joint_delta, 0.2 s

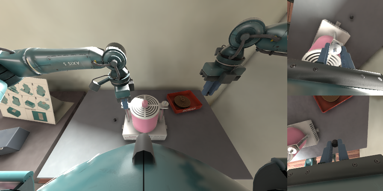R joints 125 60 -115 115 -72 89 52, 395 -265 284, -1 -1 -100, -1 -100 1, 16. L joints 96 32 -90 115 -84 91 -172, 380 82 230, 0 1 -100, 96 27 0, 30. Torso joints 429. Base. Head 0 46. Camera 110 0 558, 70 0 -72, 0 -100 0

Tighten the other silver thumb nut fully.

R500500500500500500500484 L499500499500499499501511 B500500500
